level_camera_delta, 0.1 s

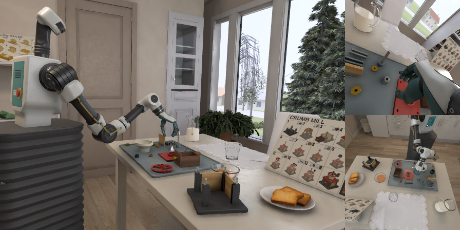R -13 283 1364, 0 100 0, 99 0 15, 31, tips 15 24 124, 21 70 125, 4 70 125, -12 70 121, -28 72 109. Base. Camera 1143, 0 12 99, 100 -3 0

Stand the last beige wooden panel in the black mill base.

R483501555500484500501t500500500i500500500m500500500r500500500l500500500 B500500500
